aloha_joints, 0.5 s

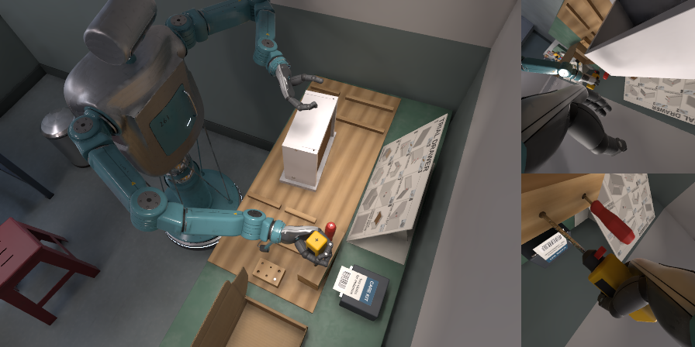R joints 90 27 -108 58 -30 -29 42, 803 -250 240, 87 -49 -4, 49 87 -3, 0, tips 20 42 120, 23 50 114, 5 37 100. L joints 89 61 -81 125 19 -37 -45, 590 181 365, 99 7 12, -12 89 44, 60, tips 15 -10 125, 21 -84 125, 4 -84 125. Torso joints 307. Base. Camera 866 -537 1172, -32 42 -85, 89 45 -11
[1.554, 1.066, -1.419, 2.184, 0.327, -0.640, -0.783, 0.62, 0.015, -0.010, 0.125, 0.021, -0.084, 0.125, 0.004, -0.084, 0.125, 1.579, 0.471, -1.888, 1.006, -0.532, -0.501, 0.731, 0.00, 0.020, 0.042, 0.120, 0.023, 0.050, 0.114, 0.005, 0.037, 0.100, 0.307, 0.000, 0.000, 0.000]

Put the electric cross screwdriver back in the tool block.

[1.559, 1.067, -1.419, 2.186, 0.333, -0.642, -0.785, 0.62, 0.015, -0.010, 0.125, 0.021, -0.085, 0.126, 0.004, -0.084, 0.126, 1.544, 0.450, -1.893, 0.960, -0.598, -0.501, 0.801, 0.00, 0.024, 0.072, 0.102, 0.018, 0.033, 0.102, 0.006, 0.027, 0.084, 0.305, 0.000, 0.000, 0.000]
